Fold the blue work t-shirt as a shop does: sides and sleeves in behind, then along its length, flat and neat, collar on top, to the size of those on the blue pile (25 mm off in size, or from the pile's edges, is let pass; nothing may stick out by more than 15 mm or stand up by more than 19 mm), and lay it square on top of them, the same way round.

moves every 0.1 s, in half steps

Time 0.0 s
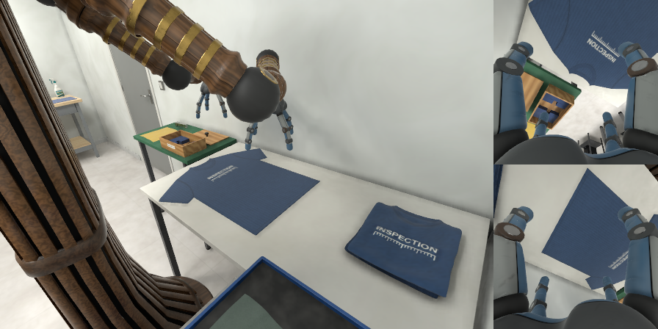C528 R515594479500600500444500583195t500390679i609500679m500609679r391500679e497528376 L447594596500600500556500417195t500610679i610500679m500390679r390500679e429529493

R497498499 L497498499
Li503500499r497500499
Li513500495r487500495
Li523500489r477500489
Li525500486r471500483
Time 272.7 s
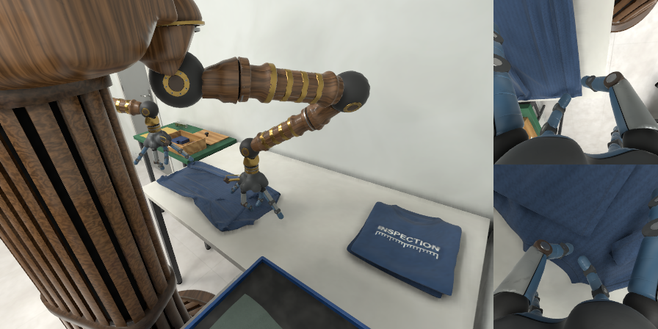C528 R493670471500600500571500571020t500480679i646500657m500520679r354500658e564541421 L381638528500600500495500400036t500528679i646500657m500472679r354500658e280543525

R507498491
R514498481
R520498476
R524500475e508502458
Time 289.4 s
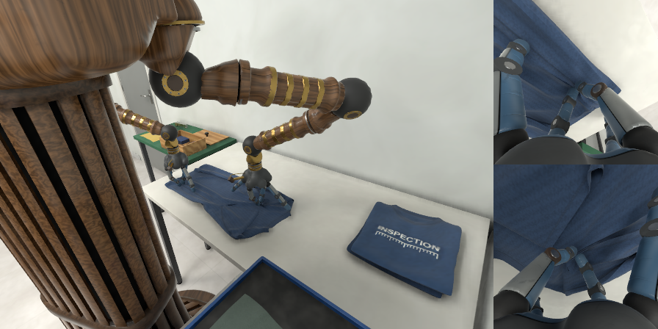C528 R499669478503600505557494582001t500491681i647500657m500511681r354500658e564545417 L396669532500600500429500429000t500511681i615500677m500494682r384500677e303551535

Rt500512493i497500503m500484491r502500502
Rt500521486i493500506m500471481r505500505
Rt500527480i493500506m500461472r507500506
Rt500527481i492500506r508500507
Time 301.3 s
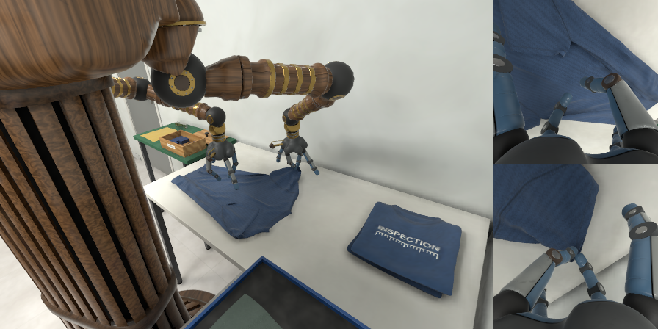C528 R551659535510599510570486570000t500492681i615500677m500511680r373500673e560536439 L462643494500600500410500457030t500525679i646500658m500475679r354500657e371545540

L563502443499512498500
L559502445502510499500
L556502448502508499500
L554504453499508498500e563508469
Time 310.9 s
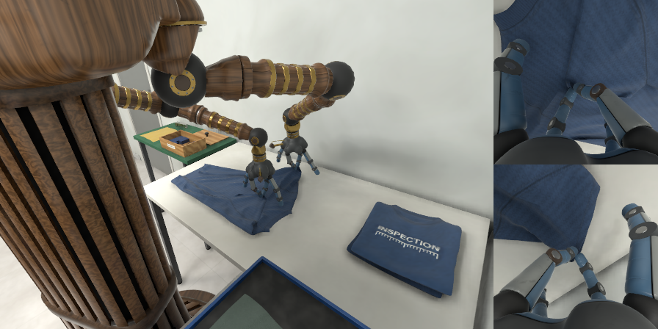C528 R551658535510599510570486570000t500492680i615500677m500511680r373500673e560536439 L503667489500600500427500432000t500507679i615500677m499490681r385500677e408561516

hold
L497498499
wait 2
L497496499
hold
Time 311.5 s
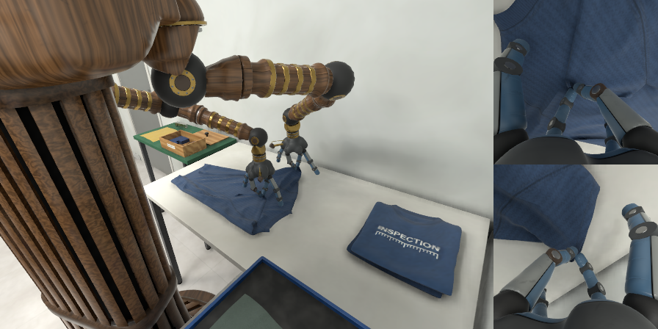C528 R551658535510599510570486570000t500492680i615500677m500511680r373500673e560536439 L502667489500600500427500432000t500507679i615500677m499490681r385500677e407561516

hold
hold
L499502498
L500506500
hold
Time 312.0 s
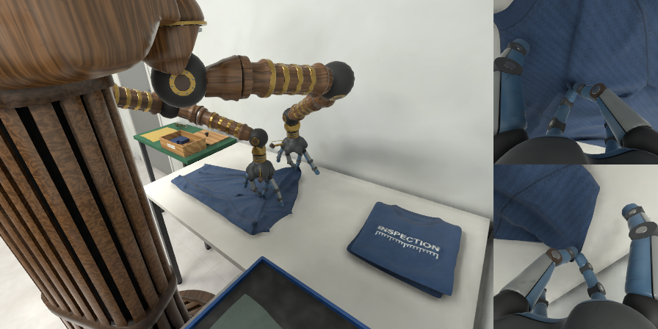C528 R551658535510599510570486570000t500492680i615500677m500511680r373500673e560536439 L503668489500600500427500432000t500507679i615500677m499490681r385500677e408562516

L497500499
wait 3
Lm501537471
Lt500485489i508500496m501526480r492500496
Lt500503496i517500491m501502494r481500489
Lt500516501i526500484m501485499r477500486
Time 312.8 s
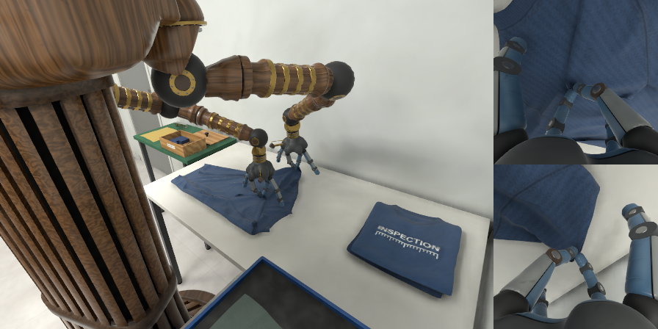C528 R551658535510599510570486570000t500492680i615500677m500511680r373500673e560536439 L503668489500600500427500432000t500507678i622500674m499489680r378500674e408562516

Lt500517500i518500489m501486498r480500487
Lt500516502i514500489m500485500r486500490
Lt500506500i508500493m500494500r491500493
Lt500501501
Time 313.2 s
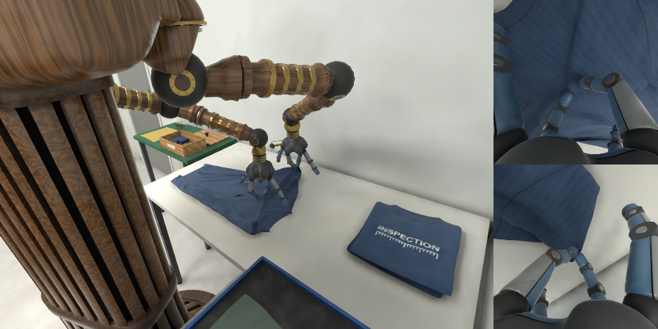C528 R551658535510599510570486570000t500492680i615500677m500511680r373500673e560536439 L503668489500600500427500432030t500525678i643500660m500476678r356500659e408562516

hold
hold
hold
hold
L497480499t500503500m500498501
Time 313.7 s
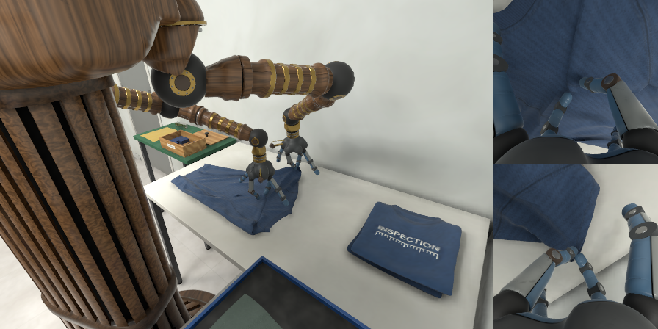C528 R551658535510599510570486570000t500492680i615500677m500511680r373500673e560536439 L503668489500600500427500432029t500524679i646500657m500476678r354500658e408562516

L497462499
L496452502m500498500
L492452501e499474513
L484454504
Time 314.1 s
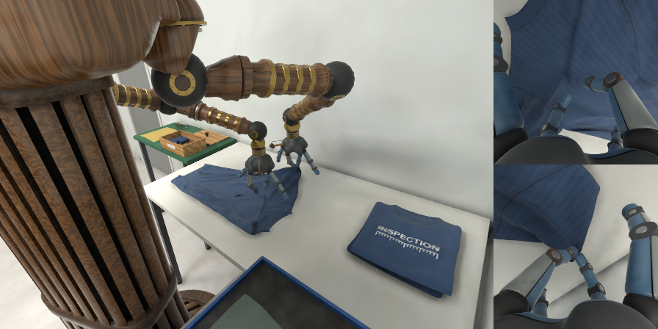C528 R551659535510599510570486570000t500492680i615500677m500511680r373500673e560536439 L502659490500600500427500432033t500527679i646500657m500474679r354500658e406557519

L472460510500498500500
L450464516
L433464521500498500500e445484540
L415468525498496501500e431480546
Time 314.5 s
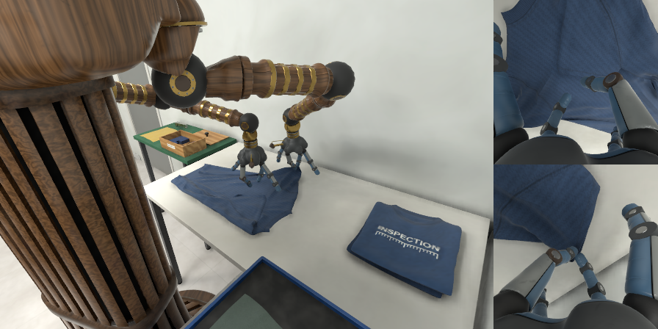C528 R551659535510599510570486570000t500492680i615500677m500511680r373500673e560536439 L495651493501600500428501431034t500527679i646500657m500474679r354500658e397553527

R497498497 L403474527499496503500
L400482526
L403490523e418498532
L410498518499498503500e425494527
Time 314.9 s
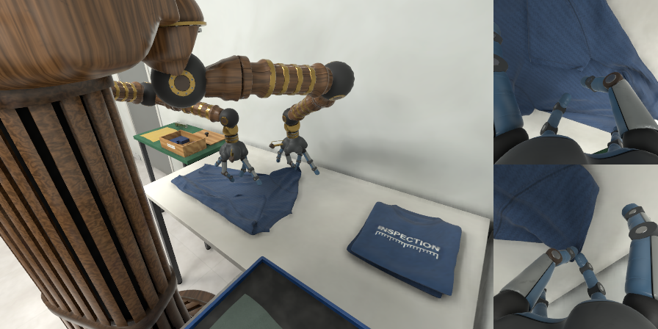C528 R551659535510599510570486570000t500492680i615500677m500511680r373500673e560536438 L472646499501600500429501430034t500527679i646500657m500474679r354500658e377551537

L416502516e429496521
L418508512e429502517
L421510509e434502513
L424514506e437500511
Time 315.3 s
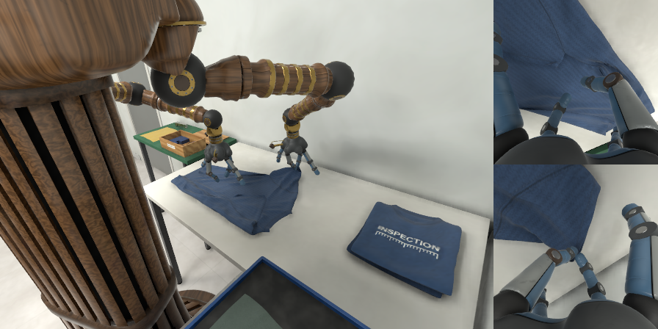C528 R551659535510599510570486570000t500492680i615500677m500511680r373500673e560536438 L455648503500600500430500429034t500527679i646500657m500474679r354500658e361550541

L429516506
L434518504
L442516501
L450516499
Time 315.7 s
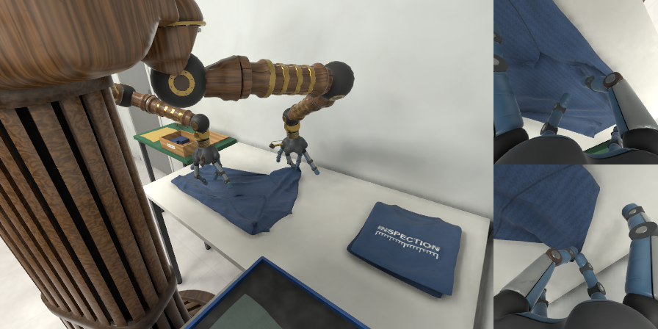C528 R551659535510599510570486570000t500492680i615500677m500511680r373500673e560536438 L440652504500600500429500429034t500527679i646500657m500474679r354500658e348552542

L461516499500500500500e470498502
L476510499e485500500
Le497502499
hold
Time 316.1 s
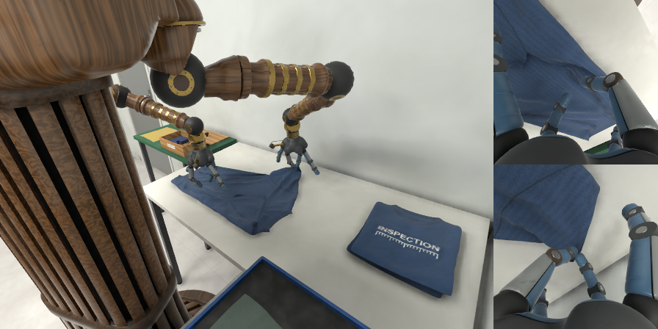C528 R551659535510599510570486570000t500492680i615500677m500511680r373500673e560536438 L435654504500600500429500429034t500527679i646500657m500474679r354500658e343552542

hold
hold
hold
hold
L496500500
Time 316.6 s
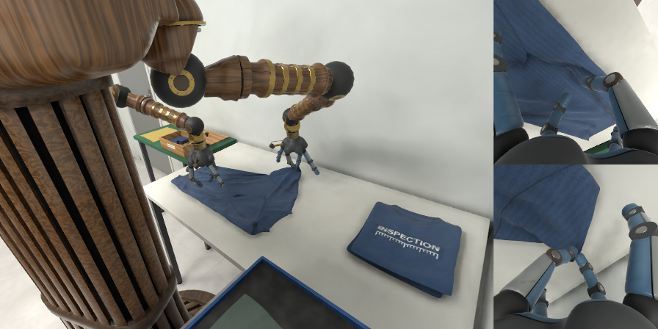C528 R551659535510599510570486570000t500492680i615500677m500511680r373500673e560536438 L435654504500600500429500429034t500527679i646500657m500474679r354500658e344552542

hold
hold
hold
L497510499t500499500
L497524499502500499500t500494497i498500502m500507497r501500501
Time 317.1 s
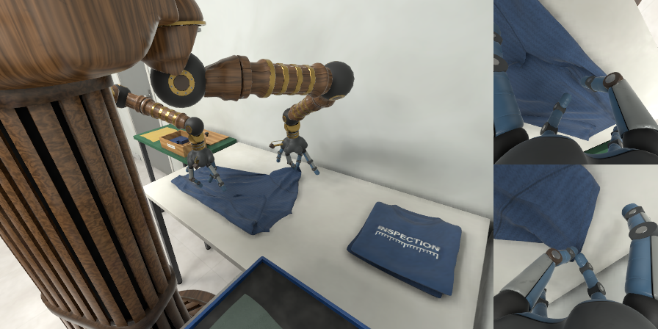C528 R551659535510599510570486570000t500492680i615500677m500511680r373500673e560536438 L435655504500600500429500429034t500527679i646500657m500474679r354500658e343552542

L496534500503500497500t500497500i501500500m500502500r500500499
L496538502505500496500t500496498i500500501m500505498r501500500
L494540502503500497500t500492496i494500505m500512494r503500502e500518494
L496538500503500497500t500499500i499500500m500501500r497500497
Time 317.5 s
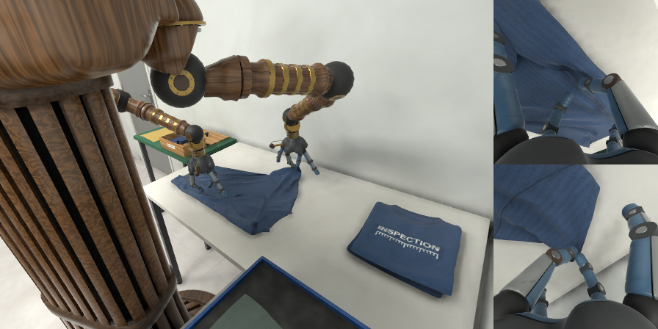C528 R551659535510599510570486570000t500492680i615500677m500511680r373500673e560536438 L435663505502600502429503429022t500521677i645500659m500480676r360500663e343557541

L496532502503500497500t500496498i499500501m500506497r497500497
L496528500503500497500t500505503i507500494m500493504r493500494
L496516500t500500501i505500495m500500501r494500495
L497504499t500504503i504500496m500494504r493500494
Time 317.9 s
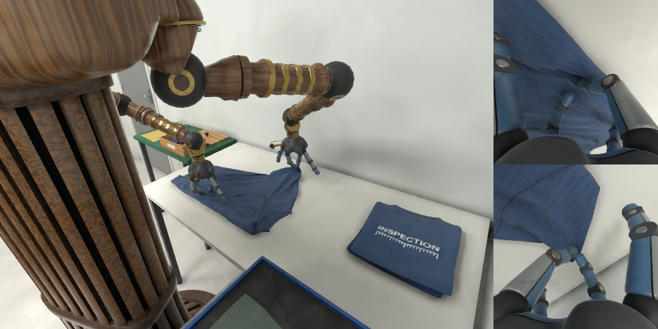C528 R551659535510599510570486570000t500492680i615500677m500511680r373500673e560536438 L434670505504600504430505429021t500520677i644500659m500480677r358500662e342561539

Lt500503502
Lt500504502r498500498
Lt500500501m500502500
Lt500497501m500505500
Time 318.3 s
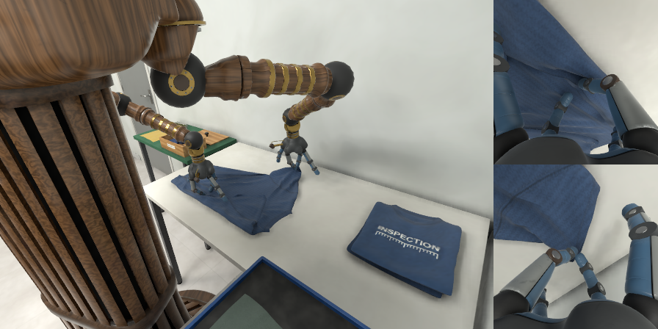C528 R551659535510599510570486570000t500492680i615500677m500511680r373500673e560536438 L434669505504600504430505429024t500521678i645500658m500477679r355500658e342561539

Lt500496501
Lt500496500m500505500
Lt500496500m500505500
Lt500496500m500505500
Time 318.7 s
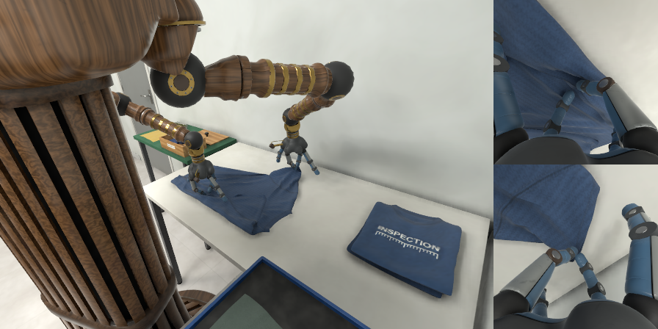C528 R551659535510599510570486570000t500492680i615500677m500511680r373500673e560536438 L434669505504600504430505429013t500516678i646500658m500483679r354500658e342561539

Lt500496501m500505500
Lt500496501m500506500
Lt500496500m500506499
Lt500495500m500507499
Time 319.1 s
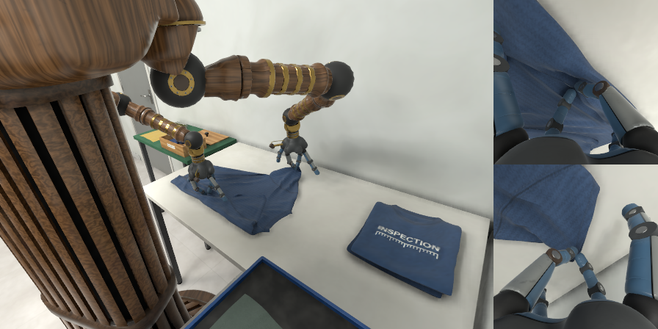C528 R551659535510599510570486570000t500492680i615500677m500511680r373500673e560536438 L434669505504600504430505429003t500510679i646500658m500488680r354500658e342560540

Lt500494499m500509500
Lt500494500m500508501
Lt500496500m500509499
Lt500490494i498500502m500519490r503500502
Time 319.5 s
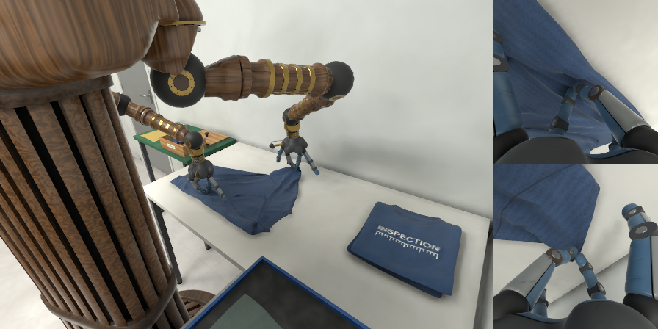C528 R551659535510599510570486570000t500492680i615500677m500511680r373500673e560536438 L434669505504600504430505429000t500506680i646500658m500492683r354500658e342560540

Lt500481488i493500505m500533481r507500506
Lt500474482i492500506m500542471r508500506
Lt500475483i492500506r508500506
Li492500506r508500506
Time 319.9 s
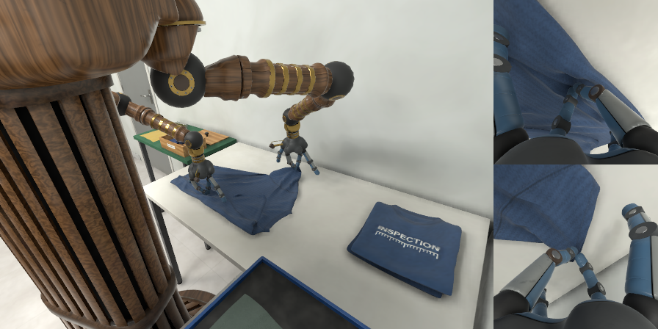C528 R551659535510599510570486570000t500492680i615500677m500511680r373500673e560536438 L434669505504600504430505429000t500507680i637500664m500494682r363500665e342560540

Li492500505r508500505
Li492500505r508500505
Li492500505r508500505
Li493500504r508500505
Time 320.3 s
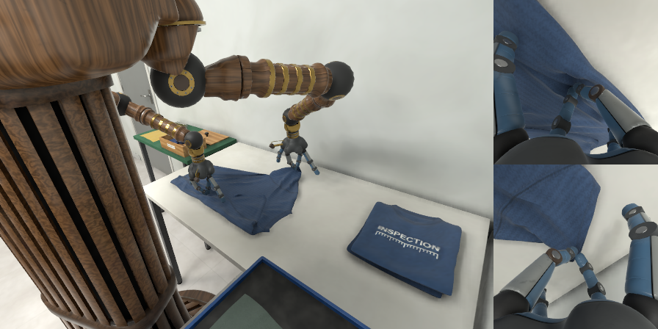C528 R551659535510599510570486570000t500492680i615500677m500511680r373500673e560536438 L434669505504600504430505429000t500507680i628500670m501494682r372500671e342560540

Li493500504r508500505
Li493500504r509500504
Lr508500504
Li495500503r506500503
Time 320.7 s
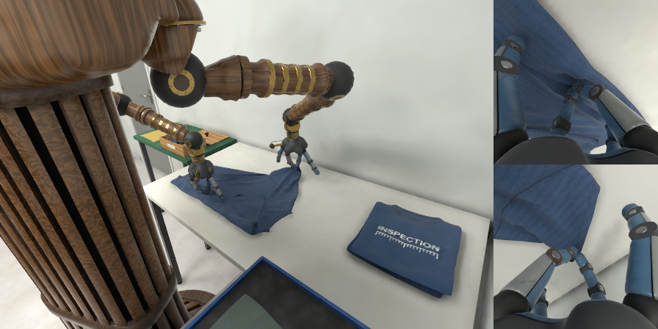C528 R551659535510599510570486570000t500492680i615500677m500511680r373500673e560536438 L434669505504600504430505429000t500507680i620500674m501494682r382500676e342560540

Li495500503
hold
hold
hold
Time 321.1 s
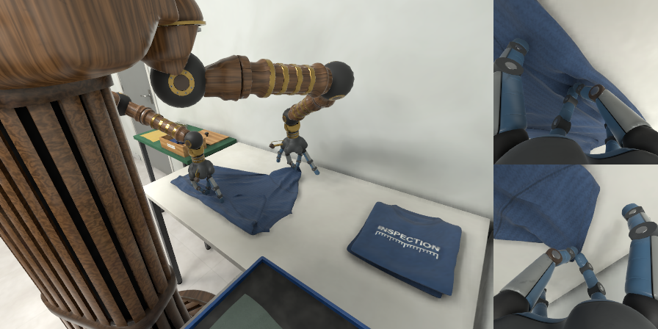C528 R551659535510599510570486570000t500492680i615500677m500511680r373500673e560536438 L434669505504600504430505429000t500507680i616500677m501494682r384500677e342560540

L497492499i499500500
L497482499
L497474499
L499472498
